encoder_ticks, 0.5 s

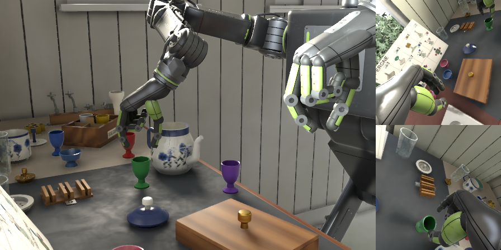R joints 108 31 -113 104 67 -87 113, 527 -166 104, 0 -1 -100, 78 -63 0, 28, tips 15 17 125, 15 76 125, 6 43 74, -10 40 66, -21 39 60. L joints 95 61 -72 92 98 -75 -8, 523 277 232, 0 0 -100, -76 65 0, 13, tips 15 -33 125, 24 -60 125, 6 -61 126, -10 -40 66, -21 -39 60. Torso joints 341. Base. Camera 982 597 363, -59 -77 -25, -79 61 -1
3274,2401,766,3229,2806,1058,3333,28,15,17,125,15,76,125,6,43,74,-10,40,66,-21,39,60,3124,2737,1228,3098,3166,1197,1960,13,15,-33,125,24,-60,125,6,-61,126,-10,-40,66,-21,-39,60,341,0,0,2048

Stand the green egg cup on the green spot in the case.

3274,2406,765,3231,2805,1059,3330,28,15,17,125,15,75,125,6,43,74,-10,40,66,-21,39,60,3124,2737,1228,3097,3166,1197,1960,13,15,-32,125,24,-61,125,6,-61,126,-10,-40,66,-21,-39,60,341,0,0,2048
